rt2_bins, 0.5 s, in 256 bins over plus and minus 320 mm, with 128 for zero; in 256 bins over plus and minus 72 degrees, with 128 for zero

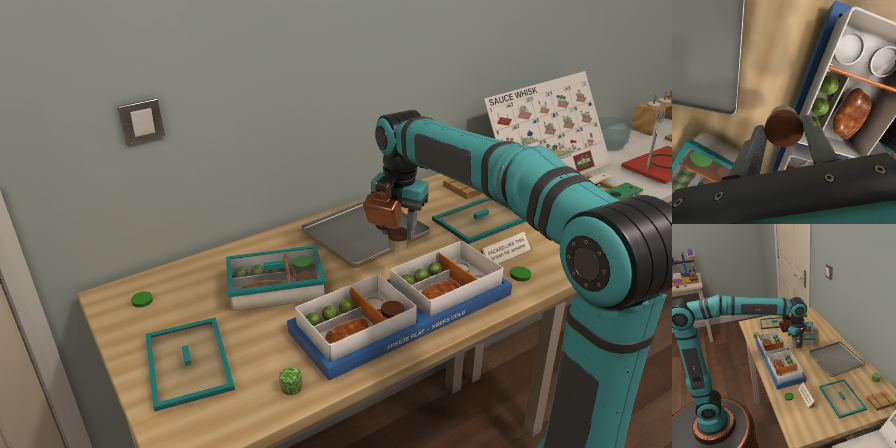R 601 -69 128, 1 1 -100, -86 -51 -1, 45. Base. Camera -297 609 812, 74 -43 -51, -52 -85 -4

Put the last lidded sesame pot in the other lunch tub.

0 88 93 127 128 128 144 157 128 128 128
